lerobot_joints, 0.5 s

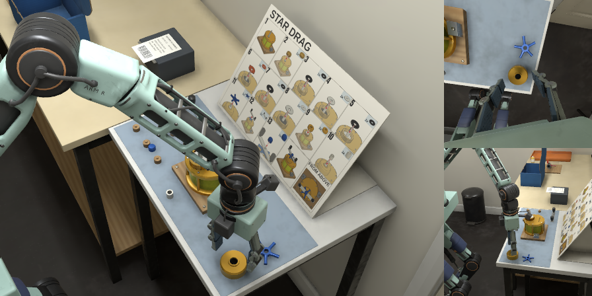R joints 9 38 -22 100 20 46 -60, 489 -220 844, 0 1 -100, 33 -94 0, 73. Torso joints 310. Base. Camera 116 -679 1857, 38 52 -76, 81 -58 1
{"j1.pos": 9.4, "j2.pos": 38.5, "j3.pos": -22.0, "j4.pos": 99.7, "j5.pos": 19.6, "j6.pos": 45.6, "j7.pos": -60.0, "grip.pos": 53, "t1.pos": 309.8, "forward.pos": 0.0, "left.pos": 0.0, "turn_left.pos": 0.0}

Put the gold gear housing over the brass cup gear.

{"j1.pos": 10.0, "j2.pos": 40.8, "j3.pos": -20.9, "j4.pos": 100.0, "j5.pos": 20.5, "j6.pos": 42.9, "j7.pos": -60.5, "grip.pos": 53, "t1.pos": 309.8, "forward.pos": 0.0, "left.pos": -0.1, "turn_left.pos": 0.0}
